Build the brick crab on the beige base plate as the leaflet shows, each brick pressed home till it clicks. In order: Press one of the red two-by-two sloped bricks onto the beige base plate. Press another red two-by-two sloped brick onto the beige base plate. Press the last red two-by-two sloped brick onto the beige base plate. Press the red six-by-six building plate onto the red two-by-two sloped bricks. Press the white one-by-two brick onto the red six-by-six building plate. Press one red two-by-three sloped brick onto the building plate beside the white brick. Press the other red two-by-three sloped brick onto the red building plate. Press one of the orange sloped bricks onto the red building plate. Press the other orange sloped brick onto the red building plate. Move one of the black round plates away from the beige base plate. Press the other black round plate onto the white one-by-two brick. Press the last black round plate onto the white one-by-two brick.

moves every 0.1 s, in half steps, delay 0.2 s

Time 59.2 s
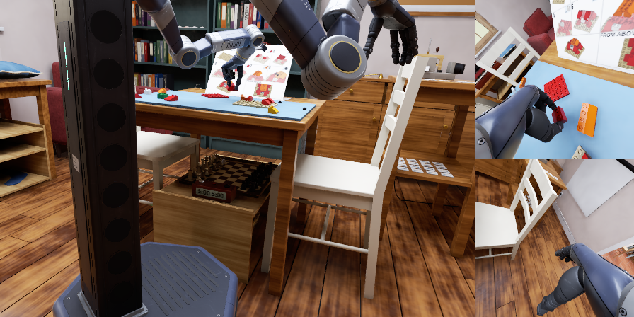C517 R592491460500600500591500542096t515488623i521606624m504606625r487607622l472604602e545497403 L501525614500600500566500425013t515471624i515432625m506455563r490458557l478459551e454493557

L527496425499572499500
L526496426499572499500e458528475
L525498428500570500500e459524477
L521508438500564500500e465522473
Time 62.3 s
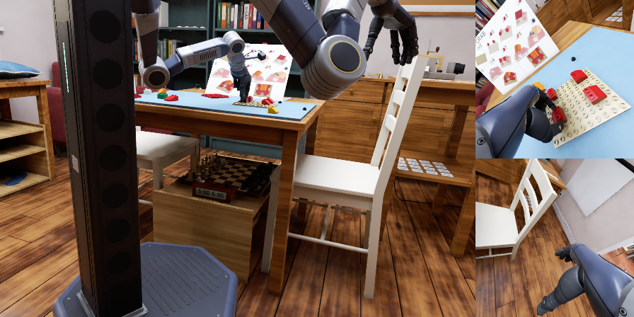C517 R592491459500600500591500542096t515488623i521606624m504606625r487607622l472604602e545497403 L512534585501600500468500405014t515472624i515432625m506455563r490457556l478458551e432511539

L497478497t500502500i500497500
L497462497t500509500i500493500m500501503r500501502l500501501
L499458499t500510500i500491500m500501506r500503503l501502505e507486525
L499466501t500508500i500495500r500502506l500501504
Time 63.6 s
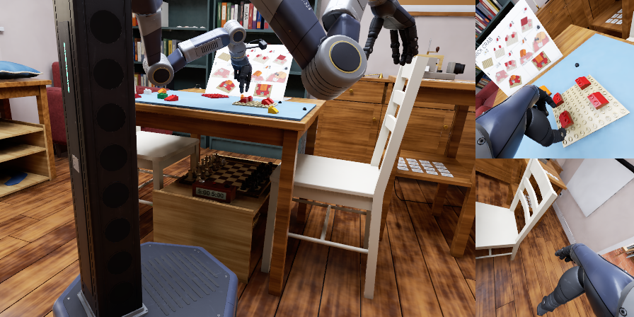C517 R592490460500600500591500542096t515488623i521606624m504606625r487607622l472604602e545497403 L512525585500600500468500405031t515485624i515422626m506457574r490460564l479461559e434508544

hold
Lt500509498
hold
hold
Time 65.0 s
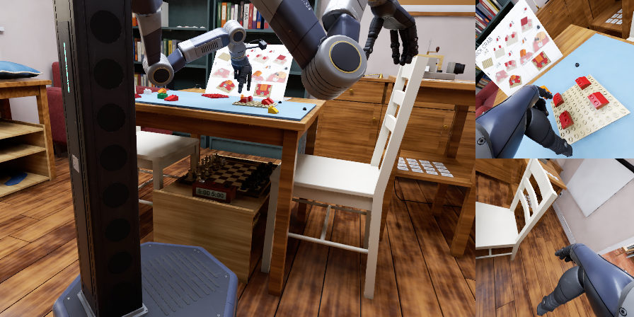C517 R592491460500600500591500542096t515488623i521606624m504606625r487607622l472604602e545497403 L511525586500600500468500405068t515510623i515397624m506457574r490460566l479461560e433508544

L455502567500494500500t501489486i501511485
L448504582500494500500t501490486i502510489e477490514
L445504588500492500500t501488489i501503495e475488518
L442504591501492499500t500495494i500503499e480486519
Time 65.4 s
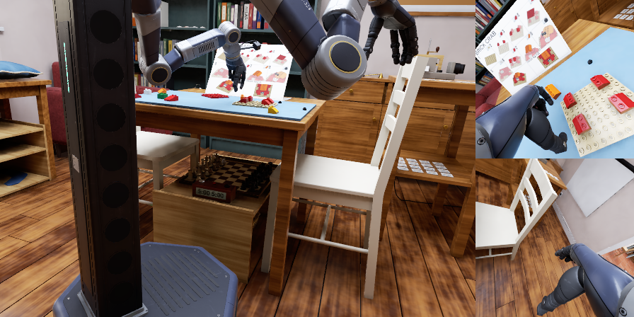C517 R592491460500600500591500542096t515488623i521606624m504606625r487607622l472604602e545497403 L504526596500600499471499404038t515491618i515420612m506457574r490460566l479461560e430508545

L442504591501492499500t500497498i500503500e481484521
L442504588500492500500i500501500e486482525
L444504586500492500500t500496499i500503499m500500499l500499499e489480527
L446504583503492500500t500498500i500501500m500500501l500499500e490478526
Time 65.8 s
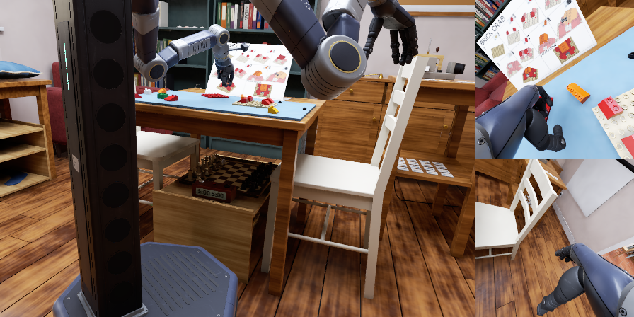C517 R592490460500600500591500542096t515488623i521606624m504606625r487607622l472604602e545497403 L492527616500600499477499403025t516481606i516426608m506457574r490460566l479461560e426505549

L455510570503492500500t500498499i500504499m499500500l500500499
L464516551t501500500i500499500m500500501l500500501
L480518528500496500500i500499500
L492516509
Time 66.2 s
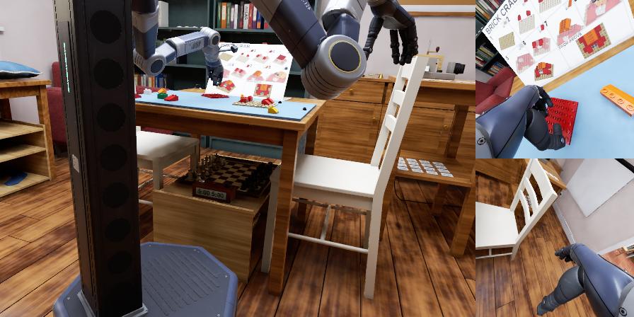C517 R592490460500600500591500542096t515488623i521606624m504606625r487607622l472604602e545497403 L481529634500600499483499402022t516479606i517428607m506457574r490460566l479461559e423500554

L500510500
L499504499
hold
hold
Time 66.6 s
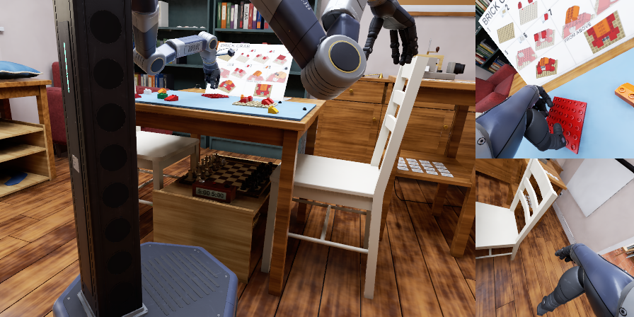C517 R592490460500600500591500542096t515488623i521606624m504606625r487607622l472604602e545497403 L479533638500600499484499401022t517479606i517427607m506457574r490460566l479461560e423500555

hold
hold
L500498497
hold
L501498499
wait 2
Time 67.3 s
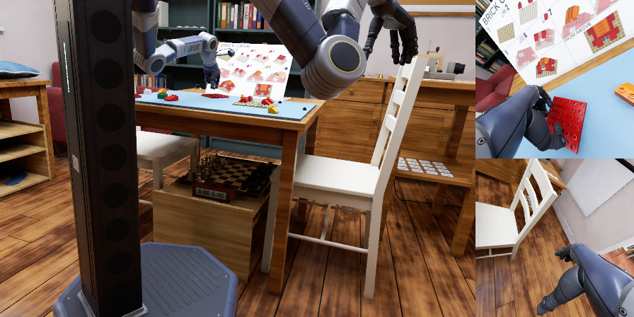C517 R592490460500600500591500542096t515488623i521606624m504606625r487607622l472604602e545497403 L479533638500600499484499401022t517479606i517427607m506457574r490460566l479461560e423500555

hold
L497510497503500500500
L496522499
L499528499
L499528499
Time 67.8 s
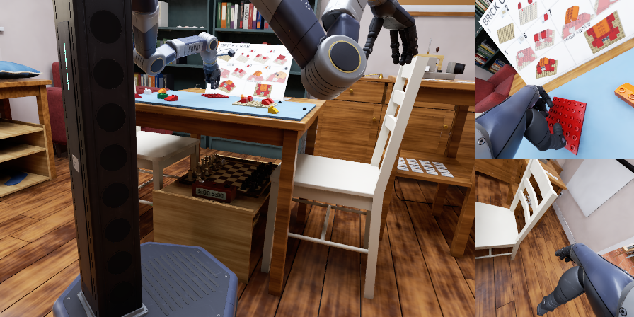C517 R592490460500600500591500542096t515488623i521606624m504606625r487607622l472604602e545497403 L479534637500600500484500401022t517479606i517427607m506457574r490460566l479461560e423501553

L499520499
L499512499
hold
Li500499501
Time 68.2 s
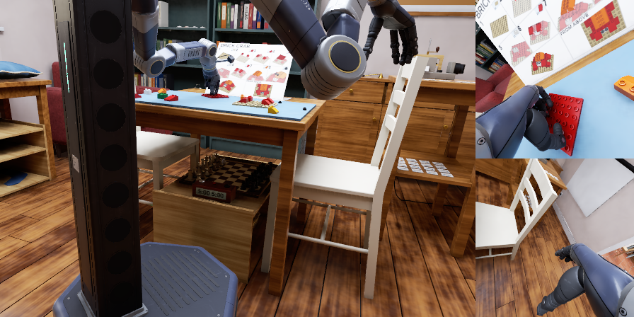C517 R592490460500600500591500542096t515488623i521606624m504606625r487607622l472604602e545497403 L478539638500600500484500401022t517479606i517427607m506457574r490460566l479461560e424502552

hold
Lt499501501
Lt500496501i500503501
Li500504501
Lt500496500
